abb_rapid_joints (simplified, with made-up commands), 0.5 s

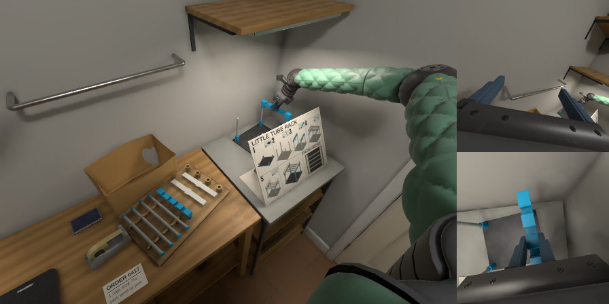R joints 83 57 -106 65 103 -46 -18, 943 -628 175, 36 13 -92, 35 -94 0, 23. L joints 58 91 -43 143 34 -32 -110, 621 331 679, 91 -40 -7, -39 -92 6, 110. Torso joints 849. Base. Head -22 45. Camera 136 -30 811, 65 -26 -71, -37 -93 0
T_ROB_R: MoveAbsJ [83.1,57.0,-105.8,64.6,103.1,-46.4,-17.5], v10, fine, tool0;
T_ROB_R: g_MoveTo 22.7;
T_ROB_L: MoveAbsJ [58.0,91.5,-42.9,142.9,34.4,-31.6,-109.6], v10, fine, tool0;
T_ROB_L: g_MoveTo 110.0;
Set_torso [848.9];
Set_base [0.0,0.0,0.0];
Set_head [-21.8,44.7];

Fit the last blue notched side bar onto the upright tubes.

T_ROB_R: MoveAbsJ [83.9,57.7,-105.6,65.7,102.4,-47.2,-16.7], v30, fine, tool0;
T_ROB_R: g_MoveTo 37.2;
T_ROB_L: MoveAbsJ [58.1,91.8,-42.8,143.2,34.3,-31.5,-109.3], v10, fine, tool0;
Set_base [0.2,-0.2,0.0];
Set_head [-21.7,44.7];
